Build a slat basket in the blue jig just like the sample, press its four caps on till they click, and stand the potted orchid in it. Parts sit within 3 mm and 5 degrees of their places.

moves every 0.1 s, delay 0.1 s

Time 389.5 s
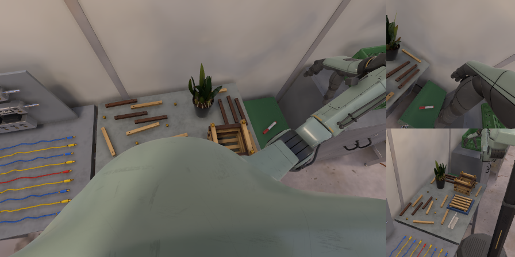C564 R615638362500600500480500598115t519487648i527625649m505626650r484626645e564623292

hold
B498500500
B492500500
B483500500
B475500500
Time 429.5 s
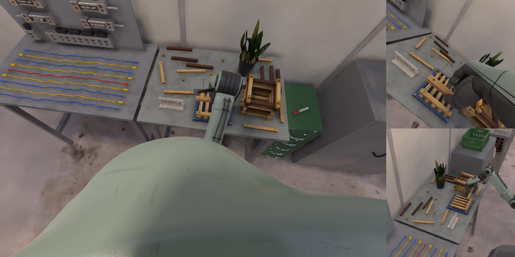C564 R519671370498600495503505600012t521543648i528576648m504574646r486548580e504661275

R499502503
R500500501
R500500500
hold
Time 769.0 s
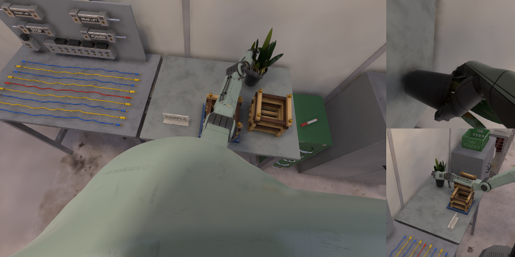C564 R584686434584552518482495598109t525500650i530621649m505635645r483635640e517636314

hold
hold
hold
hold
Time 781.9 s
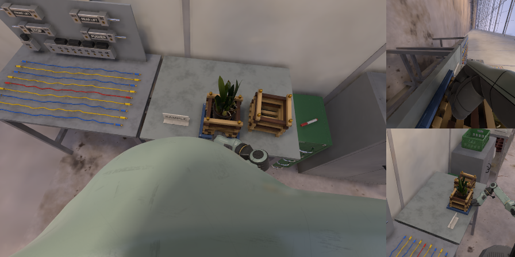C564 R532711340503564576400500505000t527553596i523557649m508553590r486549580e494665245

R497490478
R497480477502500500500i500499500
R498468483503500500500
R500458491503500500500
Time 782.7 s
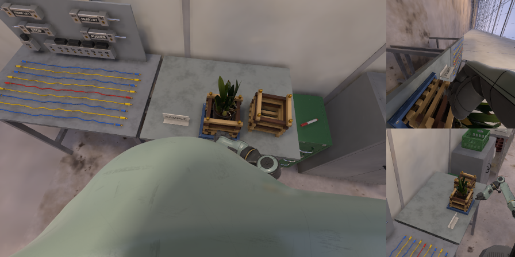C564 R532686330504559581400500505000t527553596i523558649m508553590r486549580e488665242

R502449500505499500500
R502457500505500500500
R502469500504500500500
R501483500
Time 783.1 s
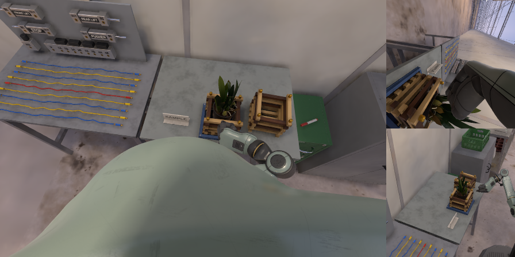C564 R533664330504553585400500505000t527553596i523558649m508553590r486549580e493665245

hold
hold
hold
Rt500500503i499505501m500500501
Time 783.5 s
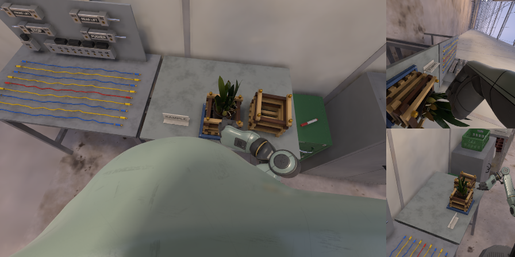C564 R533660330504552586400500504000t527553596i523558649m508553590r486549580e495665246

Rt497494526i497531505m499505514r500500506
Rt495469547i499564498m497533539r498511531
Rt495434543i502583480m497571541r496555554
Rt495410507i507567473m498592523r494598538
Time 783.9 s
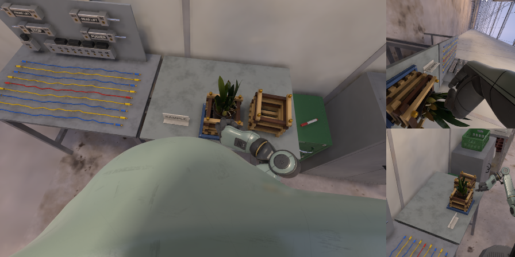C564 R533660330504552586400500504006t525548621i520588654m507558606r486549590e495665246

Rt497434489i506535480m500568502r496594511
Rt498465483i504514489r502557489
Rt499485487m500514494r503519491
Rr503507496
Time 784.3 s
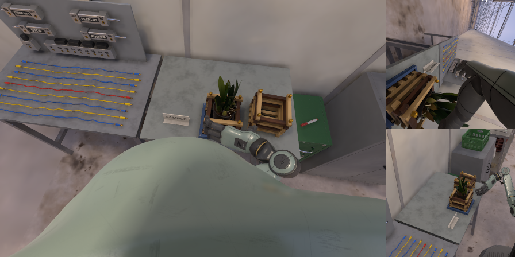C564 R533660330504552586400500504115t519460631i527653628m505649630r482651625e495665246

hold
Rm500502499
hold
hold
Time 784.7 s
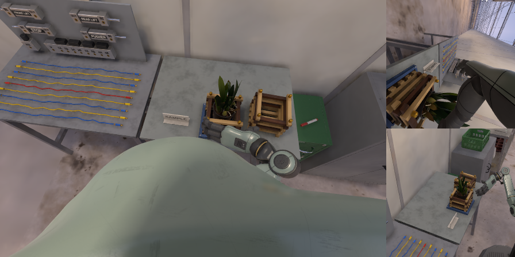C564 R533660330504552586400500504115t520457626i527655626m505655627r484656623e495665246

hold
hold
hold
hold
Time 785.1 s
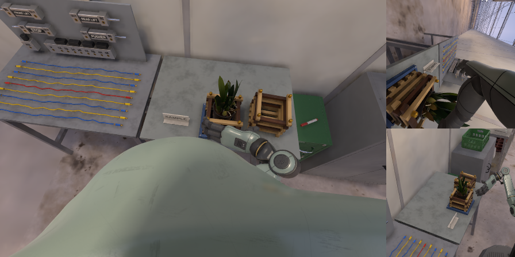C564 R533660330504552586400500504115t520457626i527655626m505656627r484656623e495665246

done
